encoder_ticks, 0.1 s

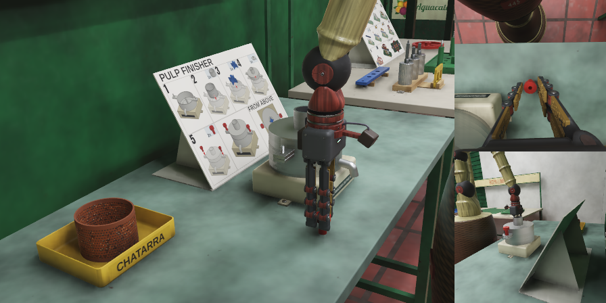R joints 3 -1 47 114 0 20 12, 399 -19 44, 0 0 -100, 26 97 0, 36. Torso joints 268. Base. Camera 311 825 510, 29 -88 -37, -96 -29 -5
2083,2038,2582,3346,2044,2272,2190,36,268,0,0,2048

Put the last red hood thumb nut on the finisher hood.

2083,2039,2582,3345,2043,2273,2190,19,268,0,0,2048
